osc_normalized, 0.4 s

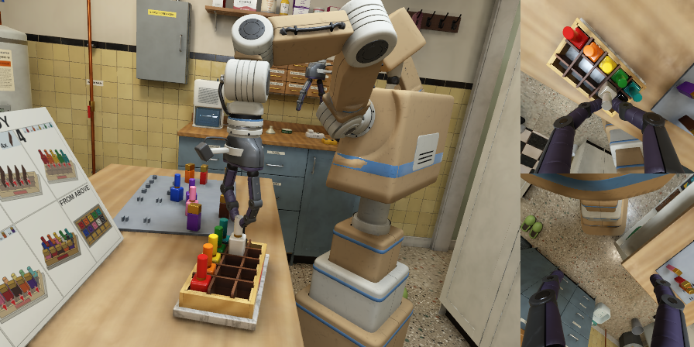R 279 50 1140, 0 0 -100, 0 100 0, 126, tips 0 -74 146, 0 74 147. L -25 670 979, -4 -1 -100, 99 -15 -4, 10, tips 0 13 145, 0 -13 146. Base. Camera -418 1071 1223, 64 -72 -27, -73 -68 10

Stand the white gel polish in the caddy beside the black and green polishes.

[0.000, 0.000, 0.000, 0.000, 0.000, 0.000, -1.00, 0.000, 0.000, 0.000, 0.000, 0.000, 0.000, -0.001, 0.005, -0.058, 0.000, 0.000, 0.000, 1.00, 0.000, 0.000, 0.000, 0.000, 0.000, 0.000, 0.000, 0.000, 0.000]
